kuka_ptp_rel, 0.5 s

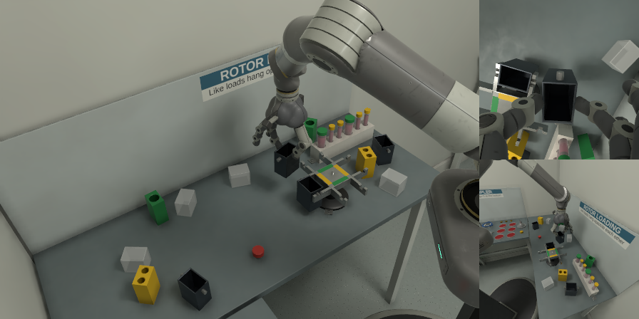R joints -1 52 -54 103 35 64 -60, 486 -340 191, -1 1 -100, 83 -56 -1, 40, tips 0 -33 175, 30 95 176, 0 30 178, -30 95 176. Torso joints 857. Base. Camera 412 621 980, 17 -74 -65, -98 -17 -6

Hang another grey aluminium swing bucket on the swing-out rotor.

PTP_REL {A1 6.92, A2 -0.60, A3 -3.77, A4 2.27, A5 0.36, A6 2.17, A7 1.08}
GRIP(25.2)
